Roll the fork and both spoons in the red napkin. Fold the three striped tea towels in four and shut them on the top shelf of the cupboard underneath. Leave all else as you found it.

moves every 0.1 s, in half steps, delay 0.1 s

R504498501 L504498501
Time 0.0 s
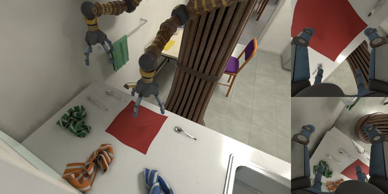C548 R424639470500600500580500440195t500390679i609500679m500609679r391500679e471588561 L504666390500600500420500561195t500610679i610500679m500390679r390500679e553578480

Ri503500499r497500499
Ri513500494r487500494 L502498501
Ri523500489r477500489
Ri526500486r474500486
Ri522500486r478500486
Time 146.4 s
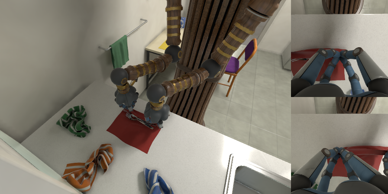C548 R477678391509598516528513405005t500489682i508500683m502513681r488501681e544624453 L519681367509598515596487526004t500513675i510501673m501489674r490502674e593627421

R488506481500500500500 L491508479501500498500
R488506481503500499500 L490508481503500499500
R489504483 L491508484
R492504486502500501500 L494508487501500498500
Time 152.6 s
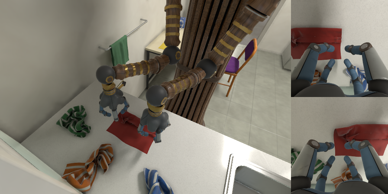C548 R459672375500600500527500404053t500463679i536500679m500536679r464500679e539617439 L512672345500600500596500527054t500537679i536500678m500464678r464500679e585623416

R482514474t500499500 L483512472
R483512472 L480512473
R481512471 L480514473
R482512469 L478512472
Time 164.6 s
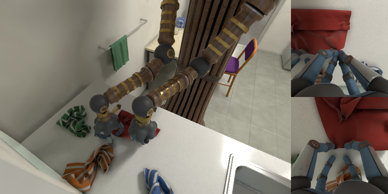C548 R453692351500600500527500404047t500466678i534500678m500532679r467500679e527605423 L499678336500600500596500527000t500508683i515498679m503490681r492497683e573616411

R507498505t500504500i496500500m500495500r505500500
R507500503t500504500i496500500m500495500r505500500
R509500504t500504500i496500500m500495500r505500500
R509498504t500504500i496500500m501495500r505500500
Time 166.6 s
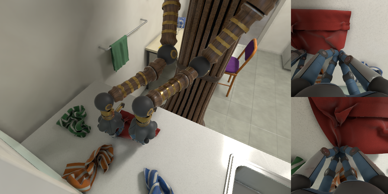C548 R457691352500600500527500404002t500487682i514500682m501509683r491499683e531608426 L499678336500600500596500527000t500508683i515498679m503490681r492497683e572616411

Rt500511497i490500495m499491496r510501496
Rt500511494i486499493m499485493r515500493
Rt500510493i485498493
hold
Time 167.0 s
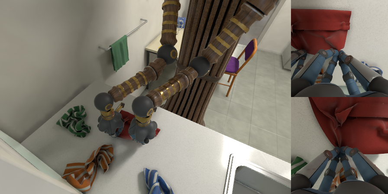C548 R457691352500600500527500404000t500489683i514502682m502509683r490500684e531608426 L499678336500600500596500527000t500508683i515498679m503490681r492497683e572616411

Rr515500493
R502504505t500514493i483499491m499482491r519501491e498494493 L503498503
R504496506t500519489i475499485m499474486r527501485e503494493 L504494506
R505486508t500523487i470499481m499468481r533500481 L507492509
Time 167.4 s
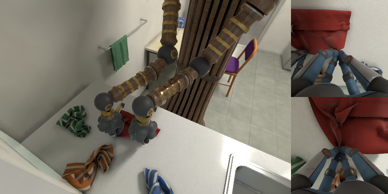C548 R457691352500600500527500404000t500489682i513501682m501508683r491499683e531608426 L499678337500600500596500527000t500508683i515498679m503490681r492497683e573616411

R505474508t500523486r533501480 L508490512
R506470511i470499481 L510488512
R508468514 L510484514
R507468515 L510486514
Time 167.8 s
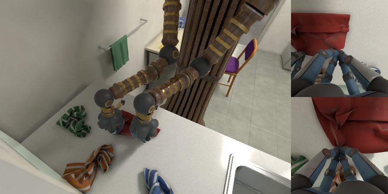C548 R458686354500600500527500404000t500489682i513501682m501508683r491499683e533608426 L501676339500600500596500527000t500508683i515498679m503490681r492497683e574618412

R509468516 L510486514
R508470518 L510488514e499500508
R510472519 L510488514e500500511
R512474519 L511490515497500501500
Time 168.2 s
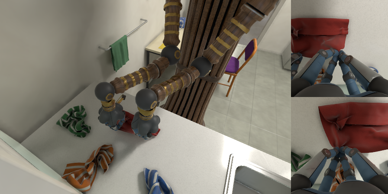C548 R459680357500600500527500404000t500489682i513501682m501508683r491499683e536610429 L502673341500600500596500527000t500508683i515498679m503490681r492497683e576619414

R512474524 L511492517495500502500
R512476524 L510492519495500502500
R514478525 L513494518495500502500
R515482527500500500500 L512494519494500504500
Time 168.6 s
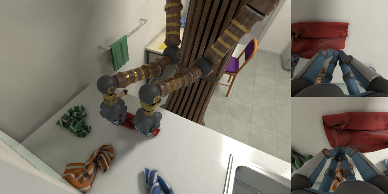C548 R462674362500600500527500404000t500489682i513501682m501508683r491499683e539613432 L504671345498600496596503527000t500508683i515498679m503490681r492497683e580621417

R517486528495500502500e518516526 L512496519494500504500
R518488531492500505500e522522538 L510494519495500502500
R518490532489500506500e519526546 L511496517495500502500
R516492530490500505500 L511496517494500504500
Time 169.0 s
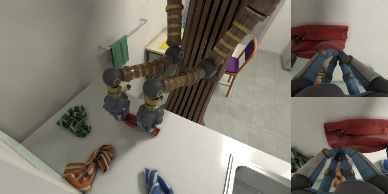C548 R465671368497600495527496404000t500489682i513501682m501508683r491499683e543617440 L506670348496600492596506527000t500508683i515498679m503490681r492497683e587624419

R513494527492500503500 L511496515
R513494522494500504500 L508496514497500503500
R511496517495500502500 L506498511
R508498514 L505498508
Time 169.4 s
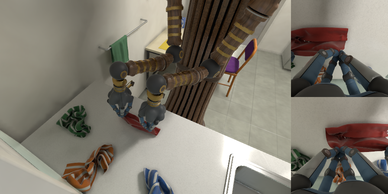C548 R468670373493599489527491404000t500489682i513501682m501508683r491499683e546623451 L508670351494599488596509526000t500508683i515498679m503490681r492497683e592626421

R503498508
hold
hold
hold
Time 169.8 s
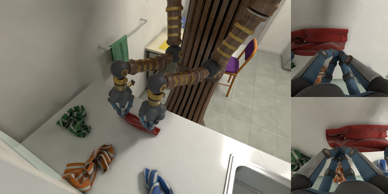C548 R468670374494599488527490404000t500489682i513501682m501508683r491499683e546624454 L508670352494599488596509526000t500508683i515498679m503490681r492497683e594627421

hold
hold
L502498501497500501500
hold
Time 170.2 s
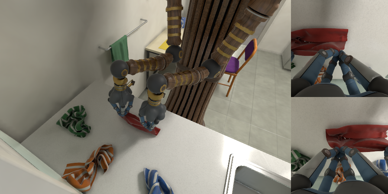C548 R468670374494599488527490404000t500489682i513501682m501508683r491499683e546624453 L508670352493599488596509526000t500508683i515498679m503490681r492497683e594627421

R505500508497500503500 L506500507497500501500
R511502517492500503500 L511502515494500504500
R512504524489500506500 L515502523489500506500
R513504527486500508500 L516504525486500508500
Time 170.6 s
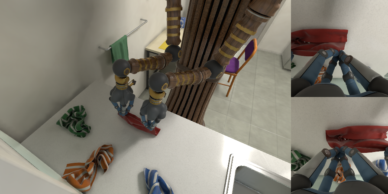C548 R469670376492598485527487405000t500489682i513501682m501508683r491499683e545626458 L510670353491598484596512526000t500508683i515498679m503490681r492497683e597628421

R513504527486500508500 L517504523486500508500
R509506521490500505500 L513504518489500506500
R505504515492498503500 L508504514493500506500
R503502510492498503500 L505504508494500504500
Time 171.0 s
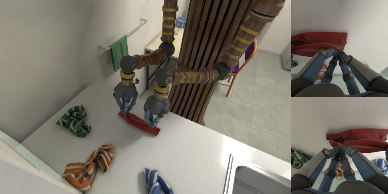C548 R471671380486596476528481406000t500489682i513501682m501508683r491499683e537631479 L512671358487596475595520525000t500508683i515498679m503490681r492497683e610631421

R502500507492500503500 L507502509495500502500
R504500512493500502500e407492569 L508502512495500502500
R508504518492500503500e400484577 L511504515492500505500
R514510525490500505500e413480587 L517510523488500508500
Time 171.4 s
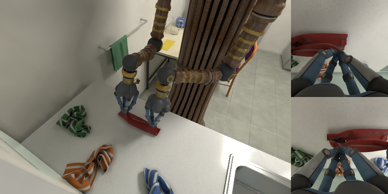C548 R471671381483595472529477407000t500489682i513501682m501508683r491499683e518632495 L513672359485595472595522524000t500508683i515498679m503490681r492497683e616632420

R516516530485500505500 L521516529486502508500
R518518531485498507500 L520518527486500510500
R517520528485498507500 L518520526486500510500
R514522525485500507500 L519522524486500508500
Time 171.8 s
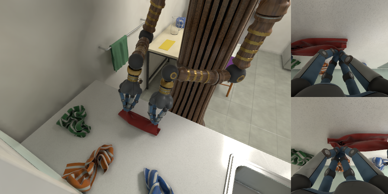C548 R474674387478590462531469410000t500489682i513501682m501508683r491499683e502627514 L516675365479590461593531521000t500508683i515498679m503490681r492497683e629633417

R513524522487500506500 L517524523488500508500
R514524520490500505500 L514526520491500507500
R513522518492500505500 L513524518492502505500
R509520516492498505500 L513520518492502503500e525496484
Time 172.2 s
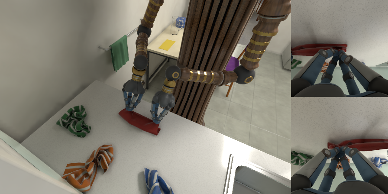C548 R476680391474585454532463413000t500489682i513501682m501508683r491499683e498622527 L519681369474585454591537518000t500508683i515498679m503490681r492497683e639632414

R510518514 L510516514494500504500
R509514510496500500500 L509514510497500503500
R506508507 L506510507497500501500
hold
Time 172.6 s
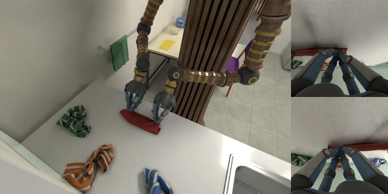C548 R478683394472582450533460415000t500489682i513501682m501508683r491499683e498620532 L521684372472582450590540516000t500508683i515498679m503490681r492497683e644631412

hold
hold
hold
hold
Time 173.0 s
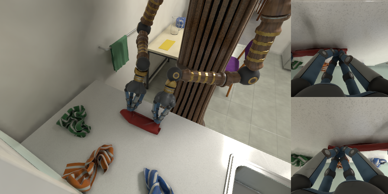C548 R478684394472582450533459415000t500489682i513501682m501508683r491499683e498620533 L521685372472582450590540516000t500508683i515498679m503490681r492497683e644631412

R503496499499500502500
hold
R503498499
hold
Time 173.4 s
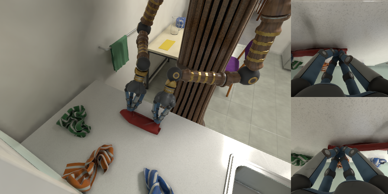C548 R478683394472582450533459415000t500489682i513501682m501508683r491499683e498620533 L521685372472582450590540516000t500508683i515498679m503490681r492497683e644631412

hold
R503502503497500501500 L505502504497500503500
R506506507494500504500 L507506509494500504500
R506510511491500507500 L510510512490500505500
R508512512486500508500 L510512512489500506500
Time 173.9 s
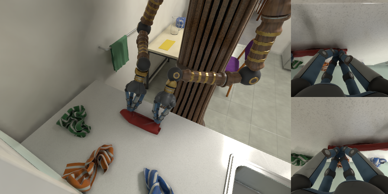C548 R478684394471581449533459415000t500489682i513501682m501508683r491499683e498620534 L521685372471581449590541515000t500508683i515498679m503490681r492497683e646631411

R508514514486500508500 L512512513488500508500
R508516514489500506500 L512512513488500508500
R508514512 L512514513492500503500
R507514509 L508512512497500501500
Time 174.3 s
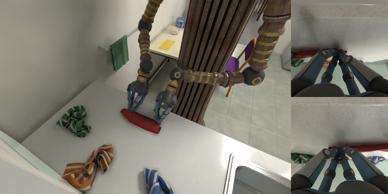C548 R479687396467574441536452420000t500489682i513501682m501508683r491499683e500618540 L523688375467574441587548511000t500508683i515498679m503490681r492497683e650630409

R503512508 L506510511
R503510508 L507510509
R504508506 L508508507
R505506504 L509508505
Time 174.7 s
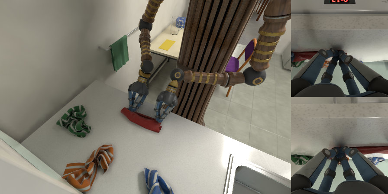C548 R480690398467573441536452420000t500489682i513501682m501508683r491499683e501618541 L524690377467573440587548511000t500508683i515498679m503490681r492497683e651630409

R505504504500500500500m499468481
R503504503
hold
Lt500477487
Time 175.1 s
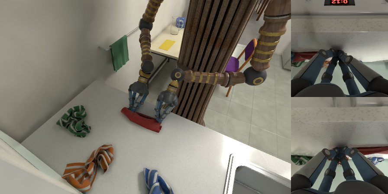C548 R480690399467573440536451420000t500489682i513502682m501508683r491500683e501617542 L524690378466573440587549510000t500507683i515497679m503490681r492497683e651630409

hold
Rt500521487m499469481r532500481e492498499 Lt500478488m497527483r530503483
R501498503t500512491i482498487m499480488r520500488 L504502501t500488492i485503490m497517488r519503489
R503494503t500494498i500498494m499501495r499500496 L506496502t500504497i500503497m497498495r498503496
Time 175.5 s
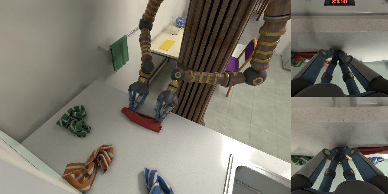C548 R480690399467573440536451420000t500489682i513502682m501508683r491500683e500617542 L524690378466573440587549510000t500507683i515497679m503490681r492497683e651630409

R503490503t500486499i512499498m499509494r487500496 L505494504t500515498i509502500m496484500r490503495
R503488503t500486498i512499498m499517497r483501498 L505490504t500517497i510502501m496484499r486503496
R505486504i512500500m499515499r486501499 L505486504t500516498i511501501m498488501r484501498
R506488502t500497499i505500500r492501499 L505488504t500506499i505500501r489500501
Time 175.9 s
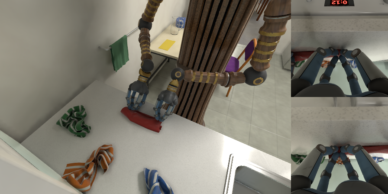C548 R480689399467573441536452420016t500478680i520500678m500514678r483499679e500617543 L525689379467573440587548511020t500520680i520500678m500480679r487500678e651630409

R504492501 Lt500500499i501500500
L502498501t500498500
hold
hold
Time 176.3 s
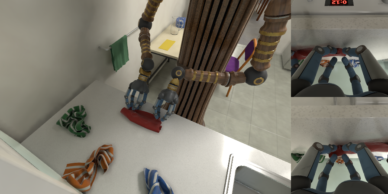C548 R481687400467573441536452420030t500475679i525500678m500525679r475500678e500616543 L525688379467573440587548511030t500525679i525500679m500475679r476500679e652630409

R504498501 L504498501
R505490508 L509488505
R505480515 L514480508
R502472518503500499500 L517472506503500499500e511496489
R499470515508500497500 L517470500508500497500
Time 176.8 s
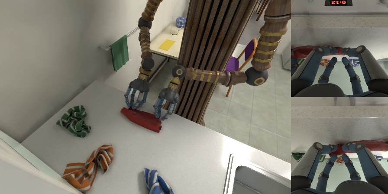C548 R481686401467573441536452420030t500475679i525500678m500525679r475500678e499615545 L526686380467573441587548511030t500525679i525500679m500475679r476500679e653629408

R491470507516500491500 L514470490514500490500
R485470501522500487500e467504468 L512470481520500486500
R482468497525500486500 L507468475525500486500
R481468495525500486500 L509468471525498486500
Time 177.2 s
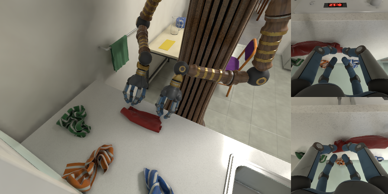C548 R480680404470579447534457416030t500475679i525500678m500525679r475500678e494615543 L529680379470579447589543514030t500525679i525500679m500475679r476500679e653629408

R481470495525500486500 L509468471525498486500
R481470495525500486500 L509470471525500486500
R481470495527500487500e498524426 L508472473525500486500
R481472495526500488500 L507472475525500486500
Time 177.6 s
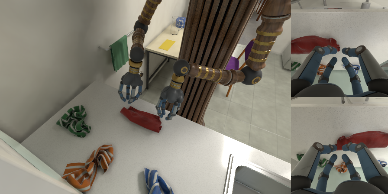C548 R474673403481592465530471409030t500475679i525500678m500525679r475500678e492619531 L531673373481592465593528522030t500525679i525500679m500475679r476500679e646631412

R483476494521500489500 L507474477522500487500
R487480495519500490500 L505480481517500489500
R490482498515500495500 L506484485512498492500
R494486500510502497500 L506486489508498495500
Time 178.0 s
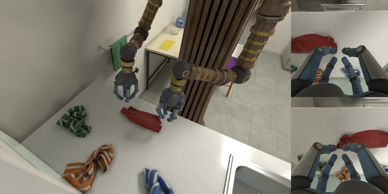C548 R470668402490598481528484405030t500475679i525500678m500525679r475500678e493623516 L532668368489598481596516525030t500525679i525500679m500475679r476500679e633632416

hold
R502496501500500500500
hold
hold
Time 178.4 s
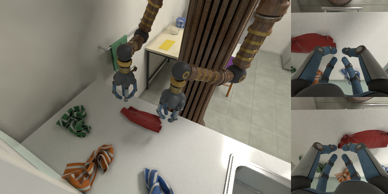C548 R469667402492599485527488405030t500475679i525500678m500525679r475500678e494624512 L533667367491598485596512526030t500525679i525500679m500475679r476500679e629632417

R492502505502500501500 L484502502503500499500t500502500i502500500m500498500r497500500
R479506509503500499500 L467504509505498498500t500508500i508500500m500492500r491500500
R470508512503500497500 L455506513506498496500t500513500i514500500m500487500r486500500
R465508514506500496500 L447508516506496496500t500517500i517500500m500483500r483500500
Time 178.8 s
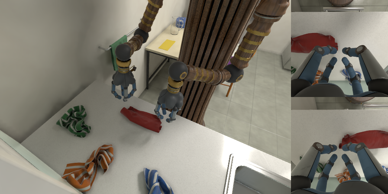C548 R468667403492599486528488405030t500475679i525500678m500525679r475500678e493624512 L530667367492599486596511527032t500526679i525500679m500474679r475500679e624632418

R462508515506500496500 L442508517508496495500t500518500i519500500m500481500r481500500
R459508517505500498500 L440508518510496495500t500518500i519500500m500480500r481500500
R459508517507500498500 L440508518510496495500t500517500i518500500m500482500r482500500e417484522
R461508517507500498500 L440510518508496497500e419480521
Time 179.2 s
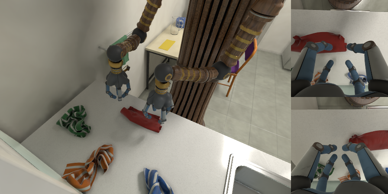C548 R458669406495599490528492404030t500475679i525500678m500525679r475500678e490622511 L516670371497600493595505530076t500549679i547500679m500453679r453500679e607630422

R461508517505500498500 L440514518508498497500m500493500
R459508517505500498500 L444516517505498498500
R462508515506500496500 L448520519503498499500
R465506514506500496500 L452522520
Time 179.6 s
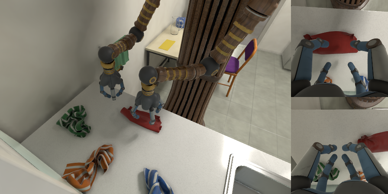C548 R449672410497600495527496404030t500475679i525500678m500525679r475500678e484620510 L503673375501600499595500532100t500560679i559500679m500441679r441500679e592626425

R467506513505500498500 L458522516
R472506513504500500500 L465520514
R479504509 L474518512
R487502506502500501500 L481512510
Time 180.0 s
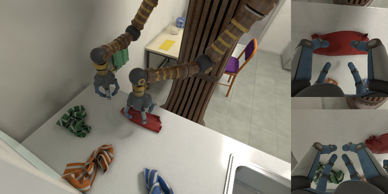C548 R441674413500600499527499404030t500475679i525500678m500525679r475500678e479617510 L493678379501600500594499533100t500560679i559500679m500440679r441500679e584623426

R494500504 L492506505
hold
hold
hold
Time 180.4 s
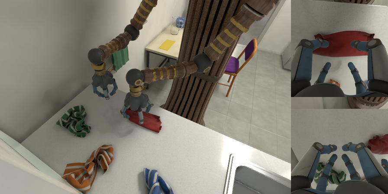C548 R439674413500600500527500404030t500475679i525500678m500525679r475500678e478616510 L490680380501600500594499533100t500560679i559500679m500440679r441500679e582622427

hold
L501506498
L499514497
L499520497
